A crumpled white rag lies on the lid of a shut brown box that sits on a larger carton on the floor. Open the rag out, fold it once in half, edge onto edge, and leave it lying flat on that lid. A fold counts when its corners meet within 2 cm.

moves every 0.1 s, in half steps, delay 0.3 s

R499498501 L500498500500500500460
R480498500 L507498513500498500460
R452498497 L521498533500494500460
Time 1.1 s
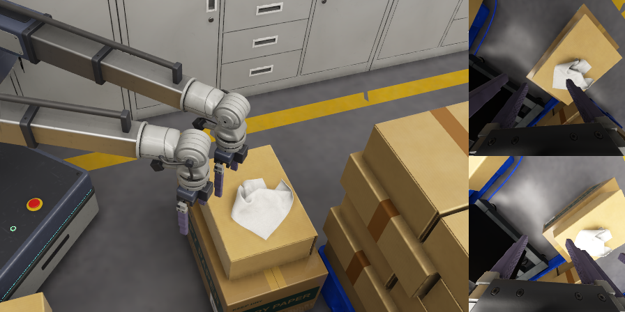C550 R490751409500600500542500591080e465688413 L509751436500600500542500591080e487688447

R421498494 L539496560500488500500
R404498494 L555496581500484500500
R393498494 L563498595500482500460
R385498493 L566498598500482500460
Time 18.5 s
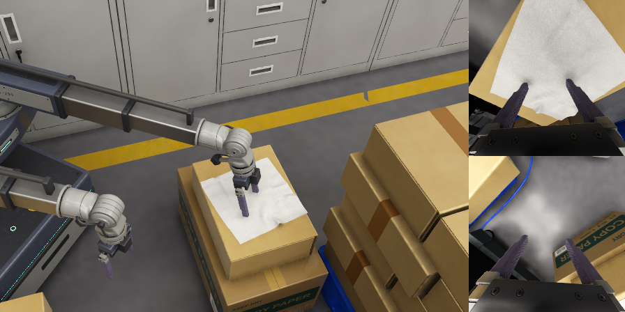C550 R442805406500600500542500591080e418742412 L530804457517598493533500594080e495742468

L500500511501518501500
L501500513500522500500
L501500513499522499500
L500500511499516496500
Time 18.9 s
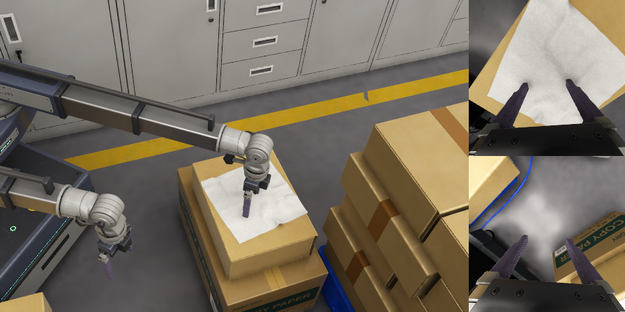C550 R442805407500600500542500591080e418742412 L530805457500600500536500593079e506742464

L501498507494510489500
L501496504487504479500
L501490504480502466500
L500480500476500456490
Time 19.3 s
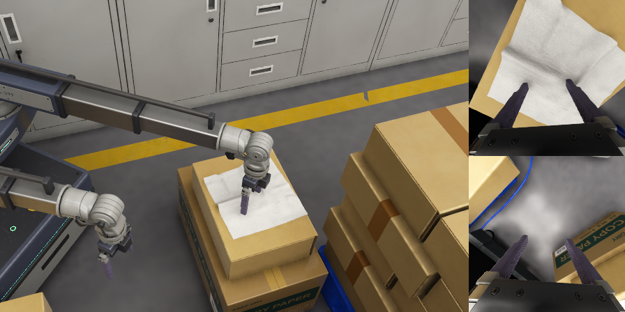C550 R442805406500600500542500591080e418742412 L530805459500600500548500588079e506742466

L492468483475500455490
L483462460476500459460
L475468429483500469460
L466478407490500482460
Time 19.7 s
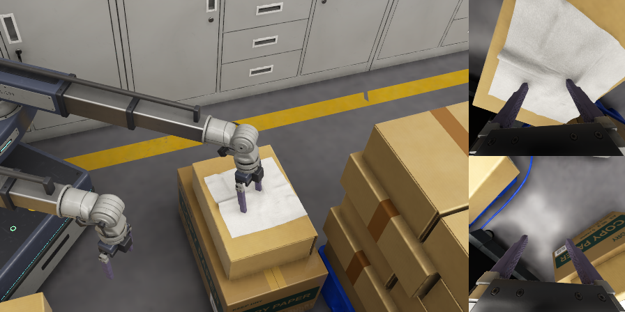C550 R442805407500600500542500591080e418742412 L530804460519597489550500587080e494742473

L468488408494500491460
L475492429497500497467
L486496460499500499500
hold
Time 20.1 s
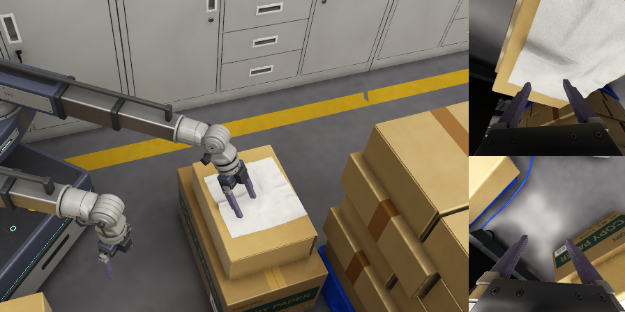C550 R442805406500600500542500591080e418742412 L526798447539589478550500587062e477742469

hold
hold
hold
hold
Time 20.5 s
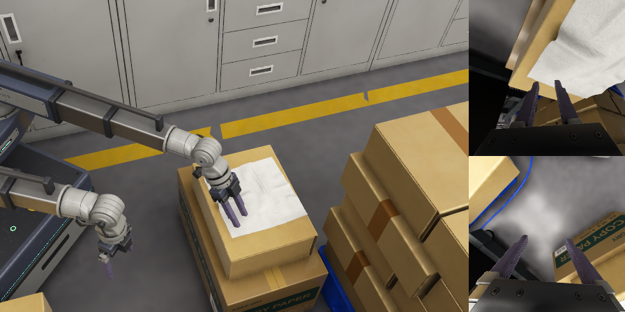C550 R442805407500600500542500591080e418742412 L522798438541588477550500587029e473742462

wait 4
L492502483503492503500
L480508466506482509500
L475518457510478521500
L477528463514480534500
L489530477518488544500
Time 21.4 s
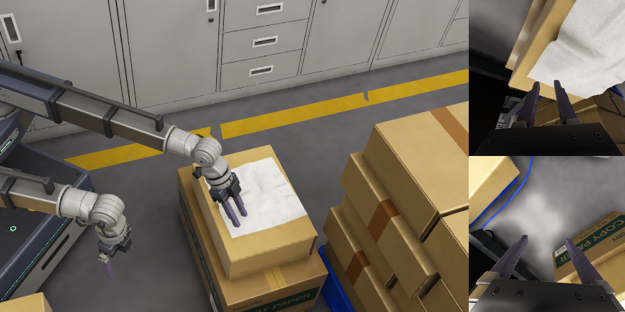C550 R442805407500600500542500591080e418742412 L522798437540589478548500588029e473742461

L496524490520496548500
L499514499517500542500
L499506501514500534500
L499500501508500520500
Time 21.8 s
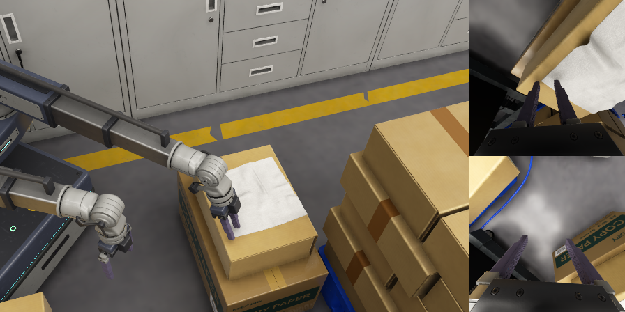C550 R442805407500600500542500591080e418742412 L518803430524597490537500593029e480742447

hold
L499500501499500501500
hold
hold
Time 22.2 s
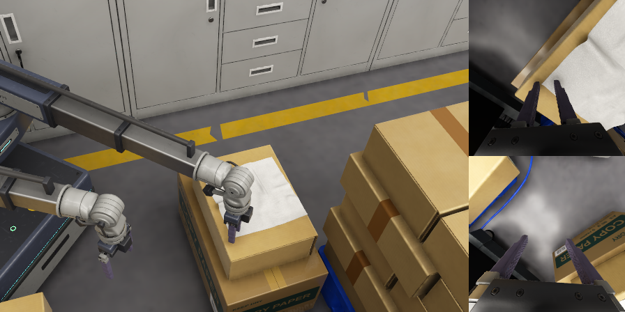C550 R442805406500600500542500591080e418742412 L518805430501600500537499593029e494742441

L499500501500500500471
hold
hold
L499498501497500500500
hold
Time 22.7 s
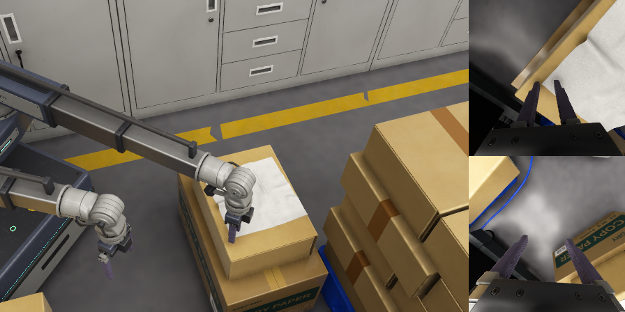C550 R442805406500600500542500591080e418742412 L518805430500600501537499593029e495742441

hold
hold
hold
L500498497490500496500
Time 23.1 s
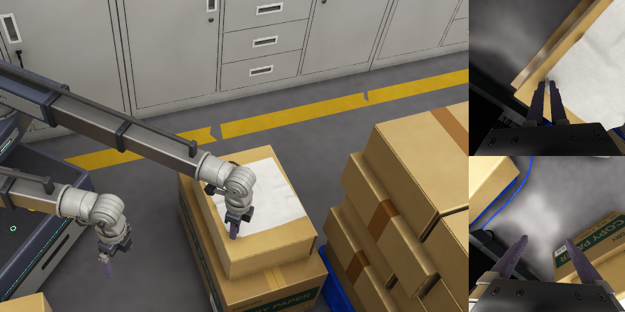C550 R442805407500600500542500591080e418742412 L518805431500600501536500593005e495742441

L500496500479500490500
L501492504466500483500
L504484510458500480500
L508474525456500479500
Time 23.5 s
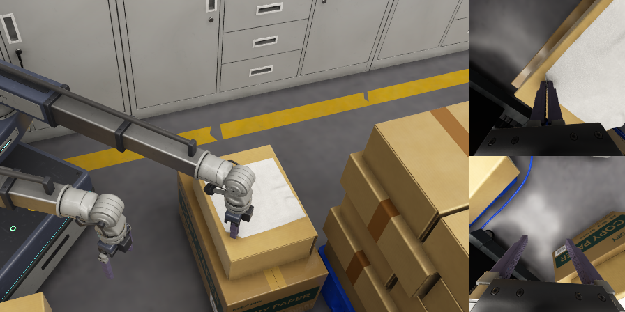C550 R442805407500600500542500591080e418742412 L518805430501600497536502593002e495742442

L513468541459498481500
L517474562469484491500
L518484581479470504500
L517492591489466511500
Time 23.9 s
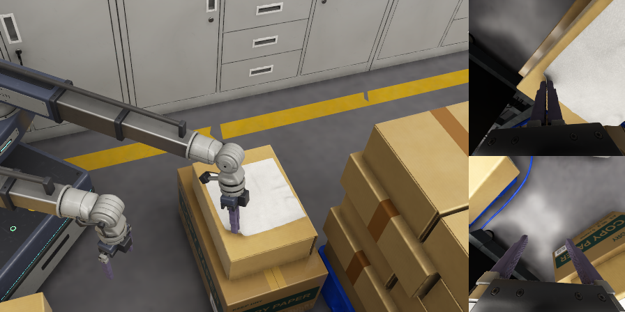C550 R442805406500600500542500591080e418742412 L519802434513595471538522590002e488742458

L515496592494470511500
L511498593494472511500
L507498595494472511500
L501498595496470513500
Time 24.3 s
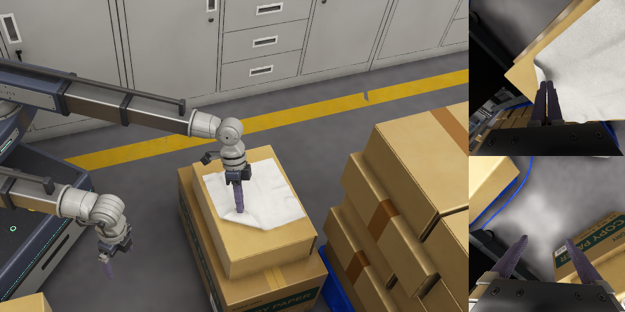C550 R442805407500600500542500591080e418742412 L522799449517591462521535592002e487742477

L495498595496470513500
L488498593496472513500
L483498593496476510500
L471498588497478508500
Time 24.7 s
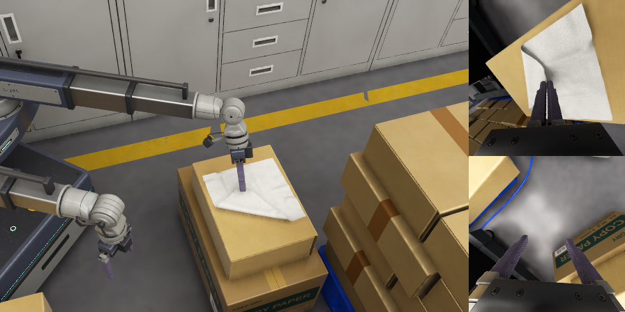C550 R442805407500600500542500591080e418742412 L524799468518591462499539592002e488742493

L460498579496476510500
L449498565496470513500
L440498545493462516500
L438498514493458518500
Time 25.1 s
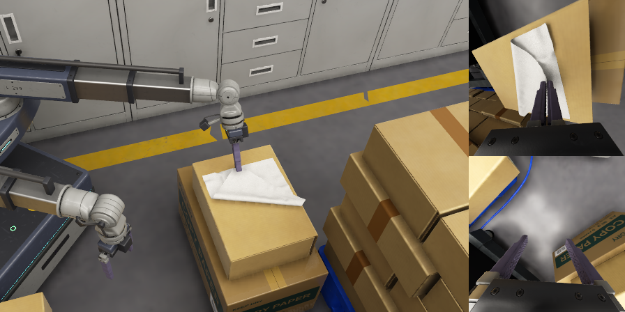C550 R442805407500600500542500591080e418742412 L519799486518591462481541589002e484742509

L441498489493458518500
L453498467493458518500
L463498455493456518500
L472498441490456518500
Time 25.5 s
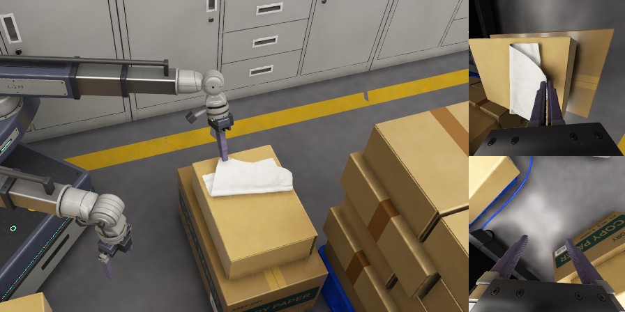C550 R442805407500600500542500591080e418742412 L508799493518591462455542579002e473742516

L475498432490458518500
L482498439493464516500
L489498455494472511500
L494498475496482507500
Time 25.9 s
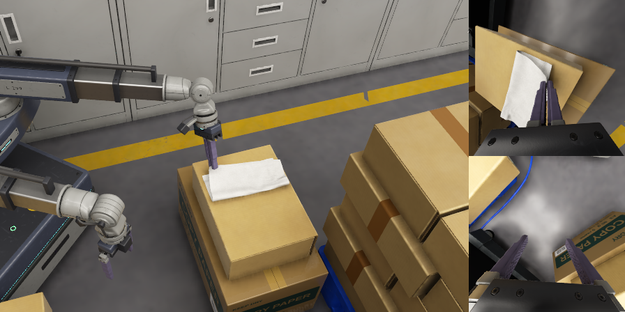C550 R442805407500600500542500591080e418742412 L501799483517591462429538560002e466742509

hold
hold
hold
L499498504504498493500
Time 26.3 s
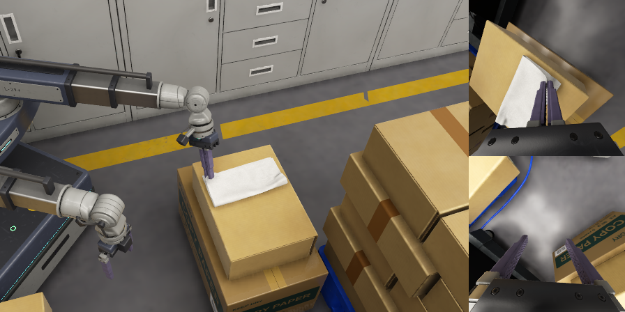C550 R442805407500600500542500591080e418742412 L499800475517591462418534545002e463742502

L496498507510496484500
L491500511518494476500
L490498516526492475500
L490498516526492477500
L491498511521494485510
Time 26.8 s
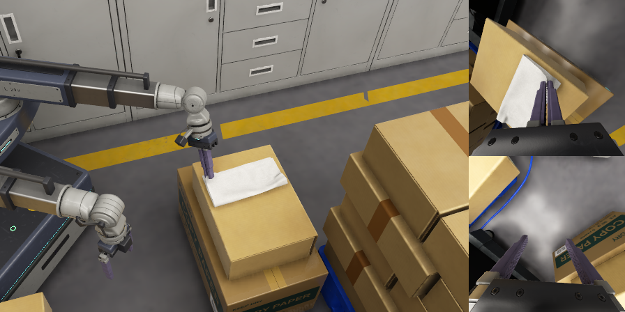C550 R442805406500600500542500591080e418742412 L499800476522591465419537545002e460742501

L497498506513498493500
hold
hold
hold
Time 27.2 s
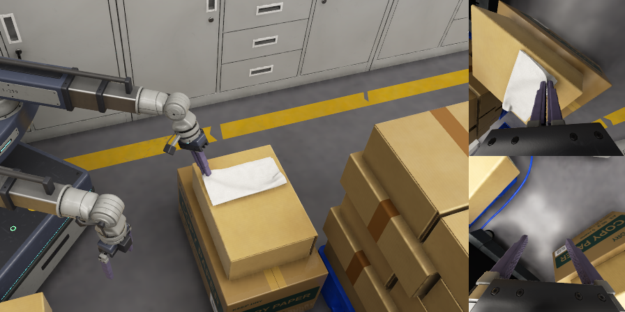C550 R442805407500600500542500591080e418742412 L497800479536591481422541548002e450742495

hold
L497496500
L489492506496500493500
L482484513494500486500
L490478532492500480500
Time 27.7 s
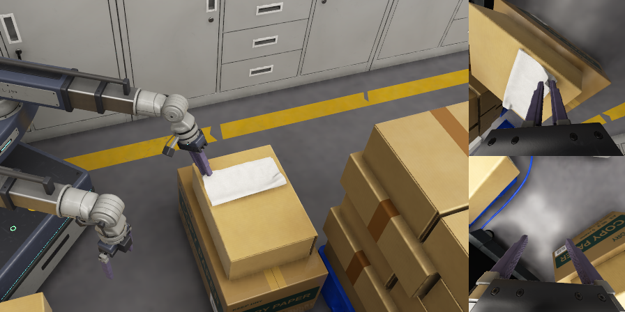C550 R442805407500600500542500591080e418742412 L497800479537591483423540549012e449742494

L511474548492500480528
L525482554494500486500
L530490547
L520496528
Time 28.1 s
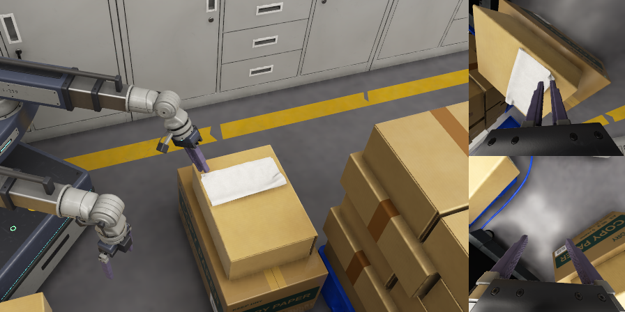C550 R442805407500600500542500591080e418742412 L495797482544588480426548547012e443742498

hold
hold
hold
hold
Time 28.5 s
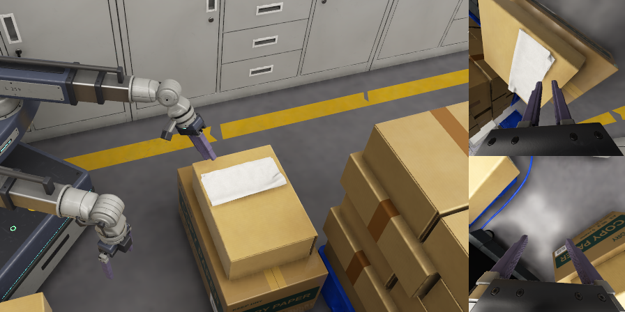C550 R442805407500600500542500591080e418742412 L500795491549584477429554546023e444742507

hold
hold
L501498493508496497500
L503498486518492493500
L506500475533486493500
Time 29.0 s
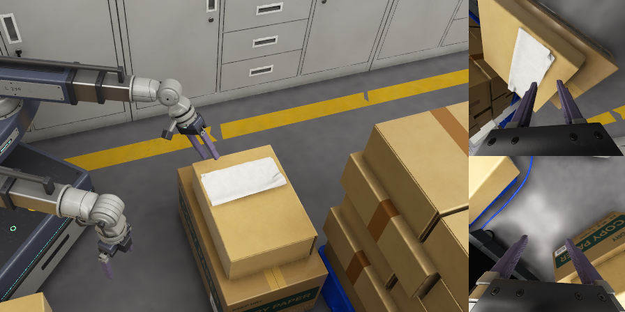C550 R442805407500600500542500591080e418742412 L500795491549584478429554546040e444742507

L506500469541484496500
L507500465544482502500
L507500467545482509500
L510502468542482517500
